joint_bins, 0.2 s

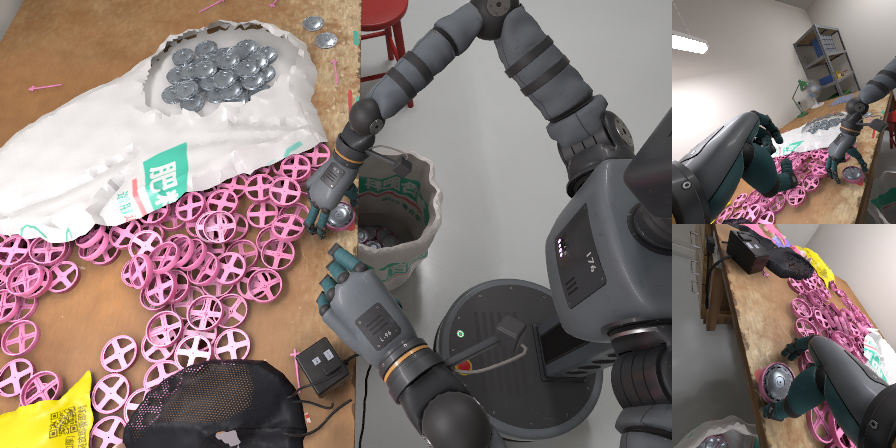R joints -51 137 38 99 127 -30 -16, 493 -148 735, -1 -1 -100, 70 71 -1, 81, tips 15 -1 125, 24 95 126, 6 95 125, -10 40 66, -22 39 59. L joints 107 66 -80 114 112 -32 9, 451 66 976, 28 -63 -73, -58 49 -65, 14, tips 17 -26 106, 17 -67 107, 6 -44 74, -10 -40 66, -22 -39 59. Torso joints 471. Camera 431 276 1511, 7 -46 -88, -100 -4 -6

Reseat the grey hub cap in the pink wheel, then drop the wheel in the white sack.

129 125 127 130 127 128 127 208 128 129 128 128 128 128 128 127 128 128 128 128 128 128 128 128 128 128 128 128 128 128 38 128 128 128 128 128 128 128 128 128 128 128 128 128 128 128 128
